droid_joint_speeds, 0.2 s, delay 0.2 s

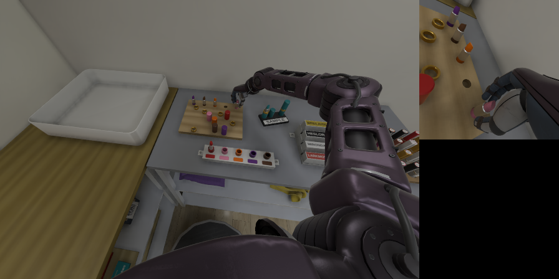R joints 89 48 -111 67 98 -33 0, 630 -288 47, 0 0 -100, 95 30 0, 26, tips 13 20 105, 20 58 105, 5 59 105, -8 34 55, -18 33 50. Torso joints 616. Head -14 54. Camera 122 -21 527, 56 -14 -81, -25 -97 0

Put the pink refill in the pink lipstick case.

[0.00, 0.00, 0.00, 0.00, 0.00, 0.00, 0.00, 0.87, 0.000, 0.015, 0.000, 0.000, -0.018, 0.000, 0.000, -0.018, 0.000, 0.000, 0.000, 0.000, 0.000, 0.000, 0.000, 0.000, 0.00, 0.00]
